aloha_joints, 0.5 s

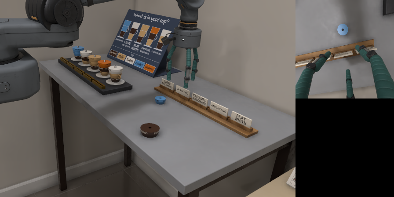R joints 13 -20 66 49 -21 76 -45, 714 33 80, 1 1 -100, -51 86 0, 96. Torso joints 832. Base. Camera -19 -727 444, 55 74 -39, 81 -58 5
[0.223, -0.353, 1.156, 0.855, -0.365, 1.324, -0.783, 0.75, 0.832, 0.000, 0.000, 0.000]

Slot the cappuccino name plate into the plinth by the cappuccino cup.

[0.221, -0.350, 1.234, 0.847, -0.343, 1.247, -0.756, 0.32, 0.832, 0.000, 0.000, 0.000]
